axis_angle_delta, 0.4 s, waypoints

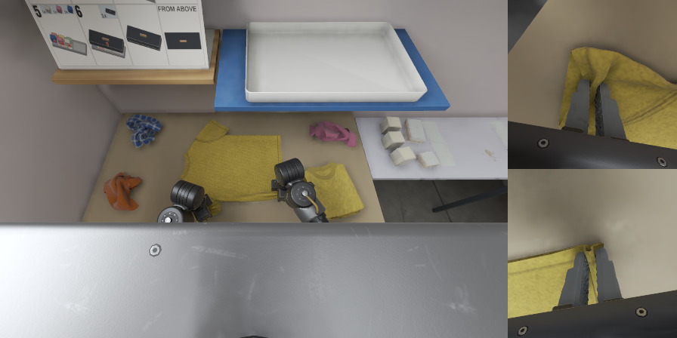R 365 -107 774, 0 0 -100, -100 0 0, 10. L 292 190 774, 1 0 -100, 85 53 0, 9. Base. Head 0 64. Camera 112 0 1519, 44 0 -90, 0 -100 0

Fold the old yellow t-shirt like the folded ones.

right position: -0.1 0.0 -0.2; rotation: 0.41 0.81 -0.43 0.1; gripper: 0.5
left position: 0.0 0.0 -0.2; rotation: -0.21 0.97 -0.12 0.6; gripper: 0.3
base: 0.0 0.0 0.0
head: 0.0 -0.1
